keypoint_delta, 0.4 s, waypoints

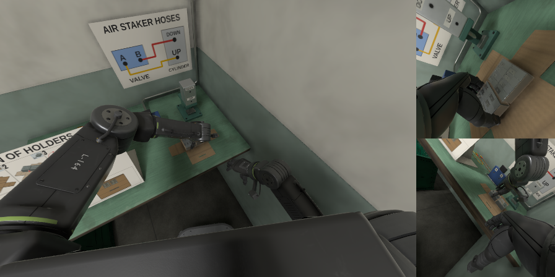R 118 588 224, 0 100 0, -71 0 71, 77, tips 13 -5 105, 18 84 106, 3 84 106, -10 84 102, -23 82 89. L -97 621 413, -23 97 -12, 45 0 -89, 56, tips 13 -6 105, 18 -75 105, 2 -75 105, -10 -75 102, -23 -71 92. Base. Camera 640, 0 82 58, 100 0 0

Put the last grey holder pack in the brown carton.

R500500500496500503503500497t500501500i500500500m500499500r500500500l500500500 L499503500503500496499500504t500501500i500499500m500499500r500498500l500498500 B500500500
